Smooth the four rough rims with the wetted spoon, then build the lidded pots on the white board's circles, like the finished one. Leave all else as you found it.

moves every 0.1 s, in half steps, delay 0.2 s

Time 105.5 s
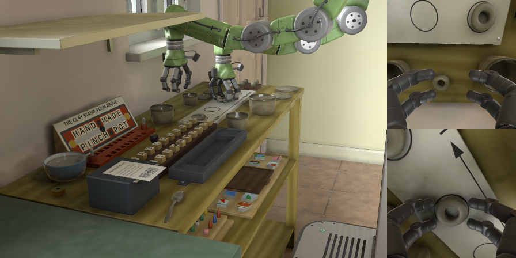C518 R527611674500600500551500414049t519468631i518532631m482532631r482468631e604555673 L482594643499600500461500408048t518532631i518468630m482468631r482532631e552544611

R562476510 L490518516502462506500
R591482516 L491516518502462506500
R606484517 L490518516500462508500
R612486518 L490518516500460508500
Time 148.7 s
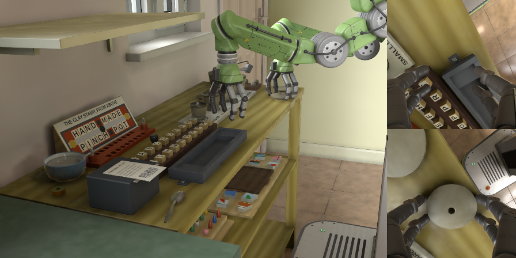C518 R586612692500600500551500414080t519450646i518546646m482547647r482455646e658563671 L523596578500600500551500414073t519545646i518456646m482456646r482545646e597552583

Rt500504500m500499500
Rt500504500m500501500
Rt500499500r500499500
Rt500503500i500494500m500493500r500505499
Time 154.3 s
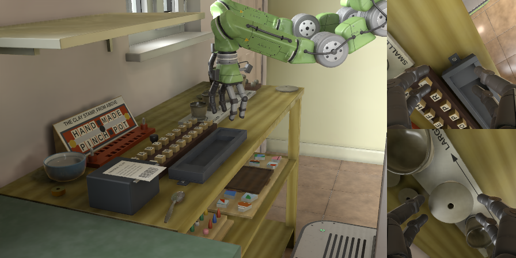C518 R527588674500600500551500414085t519449647i518550647m482551647r482450647e602543674 L523596578500600500551500414073t519545646i518456646m482456646r482545646e597552583

R502488499
hold
hold
hold
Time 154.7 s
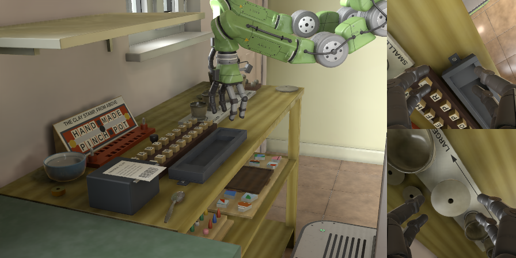C518 R527584674500600500551500414085t519449647i518550647m482551647r482450647e601541673 L523596578500600500551500414073t519545646i518456646m482456646r482545646e597552583

B500504500
B500514500
B500528500
B500540500
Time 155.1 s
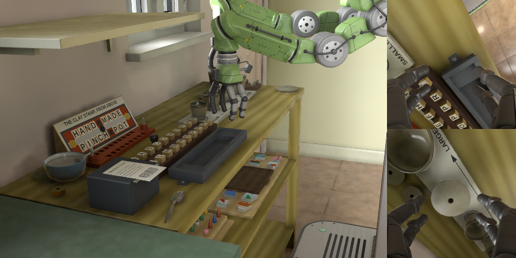C518 R526584673500600500551500414085t519449647i518550647m482551647r482450647e600541672 L523595578500600500551500414073t519545646i518456646m482456646r482545646e597552581

B500549501
B500551501
B500548501
B499539500
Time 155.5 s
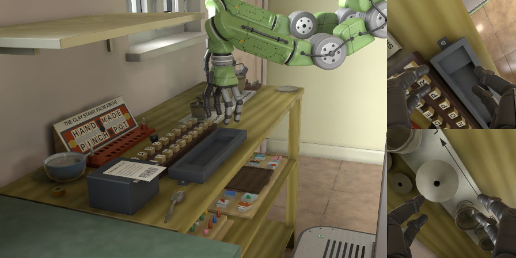C518 R520584660500600500552500414085t519449647i518550647m482551647r482450647e595541660 L517596565500600500551500414073t519545646i518456646m482456646r482545646e591552569

B499527500
B500513500
hold
hold
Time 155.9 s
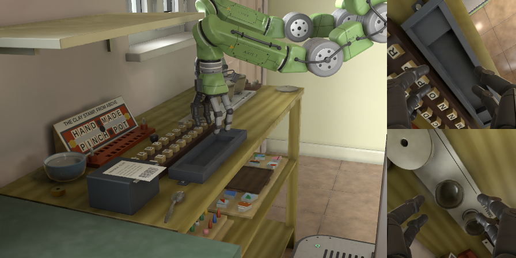C518 R513584643500600501552500414085t519449647i518550647m482551647r482450647e588541644 L509596547500600500551500414073t519545646i518456647m482456646r482545646e585552553

hold
hold
hold
hold
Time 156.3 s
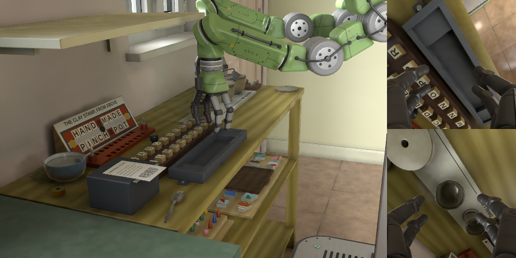C518 R513584645500600500552500414085t519449647i518550647m482551647r482450647e588541644 L510595549500600500551500414073t519545646i518456646m482456646r482545646e584552553

hold
hold
hold
R500500521t500504500i500497500m500496500r500503500
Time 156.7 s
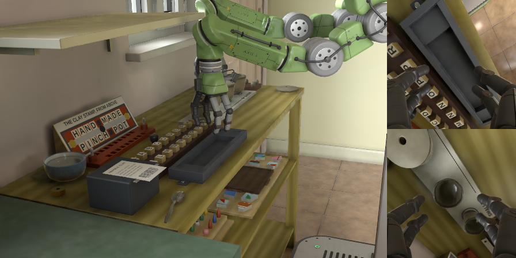C518 R513584643500600500552500414085t519449647i518550647m482551647r482450647e588541643 L509596547500600500551500414073t519545646i518456646m482456646r482545646e584552553

R498500542500502500500t500505500i500495500r500505500
R495500573500504500500t500503500i500499500m500499500r500501500
R493502594500504500500i500498500m500499500r500502500
R493502607500504500500t500504500i500493500m500493500r500507500
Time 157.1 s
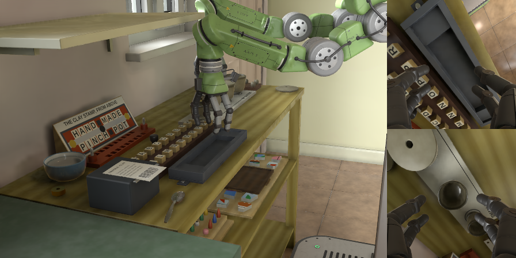C518 R512584649500600500551500414079t519453647i518547647m482548647r482453647e587541647 L509596548500600500551500414073t519545646i518456646m482456646r482545646e584552553

R494502611501506502500t500499500i500499500m500499500r500501500
R494502611501506502500t500503500i500494500m500494500r500506500
R492502609500504500500t500498500i500503500m500503500r500497500
R491504607500504500500
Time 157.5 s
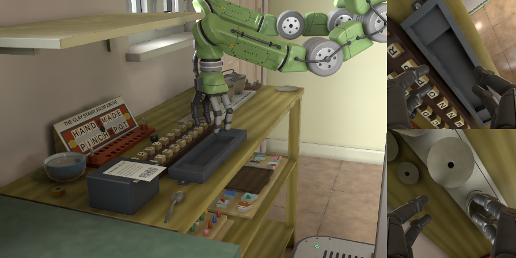C518 R510585671500600500548500412074t519454647i518544647m482545647r482456647e584539656 L509596548500600500551500414073t519545646i518456646m482456646r482545646e584552553

R493508599501506502500
R497518578
R497530553502502501500
R499556530
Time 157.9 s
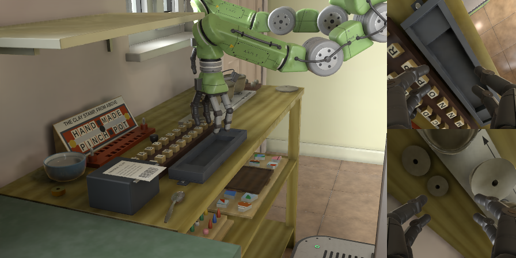C518 R508586693500600499545499411077t519453647i518546647m482547647r482454647e579537666 L509596548500600500551500414073t519545646i518456646m482456646r482545646e584552553

R500576515
R502572506
R502554501
R502528499
